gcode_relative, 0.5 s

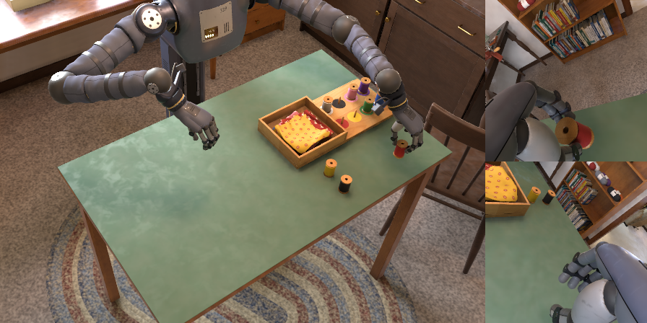R 472 -275 172, 7 5 -100, 81 57 9, 29, tips 15 25 124, 21 69 125, 4 69 125, -13 70 121, -27 72 110. L 765 269 95, 1 1 -100, -93 -36 -1, 27, tips 15 -25 124, 24 -68 125, 6 -66 125, -10 -42 56, -22 -42 51. Base. Camera 1394 -838 1310, -52 40 -75, 57 82 4

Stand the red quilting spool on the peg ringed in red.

T1 G91 G1 X0.0 Y0.0 Z0.0 A0.0 B0.0 C0.0 S29.3
T2 G91 G1 X-71.3 Y-10.7 Z29.7 A-0.1 B0.0 C-0.5 S11.8
T2 M100 (thumb) 1.0 -2.7 -1.0
T2 M100 (index) -0.4 1.3 0.4
T2 M100 (middle) 0.2 1.3 0.4
